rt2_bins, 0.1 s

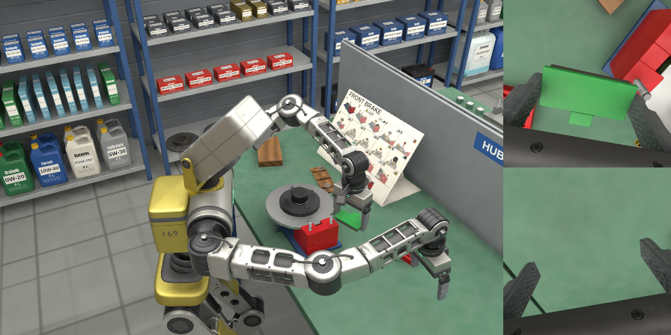R 626 -233 152, 13 4 -99, -28 96 0, 109. L 466 9 160, 1 0 -100, -67 75 -1, 89. Base. Camera 180 -1083 1149, -1 82 -58, 100 -3 -5

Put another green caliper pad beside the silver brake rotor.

0 128 128 128 128 128 128 2 120 134 129 128 128 91 71 128 128 128
